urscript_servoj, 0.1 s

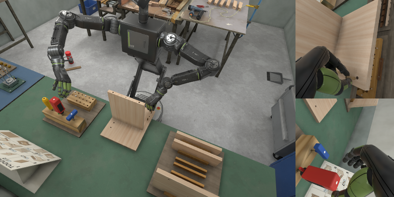R joints 113 43 -117 80 116 -32 -71, 660 -207 1065, 67 -15 -73, 14 99 -8, 68, tips 15 5 125, 21 88 125, 4 88 125, -13 89 121, -28 90 109. L joints 64 78 -89 130 41 -42 21, 396 256 859, 19 18 -96, -71 71 0, 0, tips 15 -36 124, 16 -55 126, 7 -44 67, -10 -41 59, -21 -40 54. Torso joints 414. Base. Camera 1030 462 1778, -60 -23 -77, -41 91 6
servoj([1.9742, 0.7482, -2.0451, 1.4043, 2.0297, -0.5550, -1.2410]) # right
rq_move(75) # right
set_thumb([0.015, 0.005, 0.125]) # right
set_index([0.021, 0.088, 0.125]) # right
set_middle([0.004, 0.088, 0.125]) # right
set_ring([-0.013, 0.089, 0.121]) # right
set_little([-0.028, 0.090, 0.109]) # right
servoj([1.1100, 1.3570, -1.5559, 2.2762, 0.7134, -0.7405, 0.3584]) # left
rq_move(255) # left
set_thumb([0.015, -0.036, 0.124]) # left
set_index([0.016, -0.055, 0.126]) # left
set_middle([0.007, -0.044, 0.067]) # left
set_ring([-0.010, -0.041, 0.059]) # left
set_little([-0.021, -0.040, 0.054]) # left
set_torso([0.414])
set_base([0.000, 0.000, 0.0000])

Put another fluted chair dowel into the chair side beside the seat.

set_thumb([0.016, 0.005, 0.125]) # right
set_middle([0.004, 0.089, 0.126]) # right
set_ring([-0.012, 0.089, 0.121]) # right
set_little([-0.028, 0.091, 0.109]) # right
servoj([1.0967, 1.3496, -1.5589, 2.2703, 0.6923, -0.7349, 0.3706]) # left
set_thumb([0.016, -0.041, 0.123]) # left
set_index([0.017, -0.051, 0.124]) # left
set_ring([-0.010, -0.042, 0.059]) # left
set_little([-0.021, -0.041, 0.053]) # left
set_base([0.000, 0.000, -0.0004])
